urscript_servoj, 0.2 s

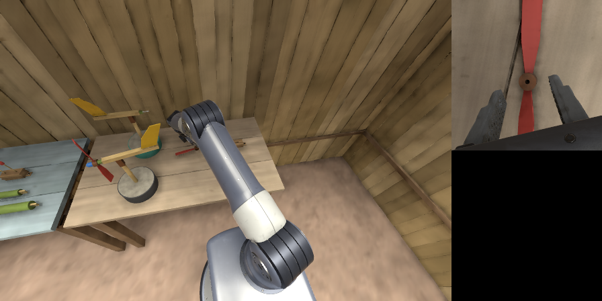R joints -22 72 49 -22 54 96, 677 176 76, 23 -24 -94, -87 -49 -9, 51. Torso joints 550. Base. Head -12 52. Camera 16 139 809, 61 -13 -78, -20 -98 0
servoj([-0.3824, 1.2546, 0.8567, -0.3877, 0.9372, 1.6705])
rq_move(136)
set_torso([0.550])
set_base([0.000, 0.000, 0.0000])
set_head([-0.2045, 0.9008])

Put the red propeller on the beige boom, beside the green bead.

servoj([-0.3765, 1.3048, 0.8552, -0.4014, 0.8615, 1.6758])
